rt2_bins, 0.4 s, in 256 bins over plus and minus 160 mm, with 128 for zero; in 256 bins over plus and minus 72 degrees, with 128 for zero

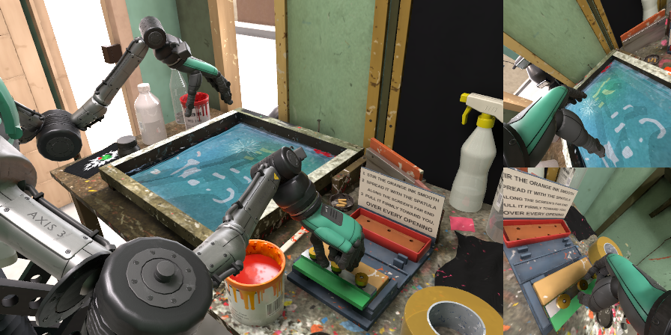R 519 -353 79, -1 0 -100, 62 -78 -1, 16, tips 15 25 124, 15 68 125, 7 45 65, -10 41 58, -22 40 53. L 555 125 234, 0 0 -100, -100 0 0, 96, tips 15 12 123, 21 -106 124, 4 -106 125, -13 -107 122, -28 -104 102. Base. Camera 118 -705 597, 48 72 -51, 81 -58 -7

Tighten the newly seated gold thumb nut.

0 128 128 128 128 127 203 207 128 129 128 128 127 128 128 127 133 128 128 131 128 128 130 128 128 128 128 128 128 0 128 128 128 128 128 128 128 128 128 128 128 128 128 128 128 128 128 128
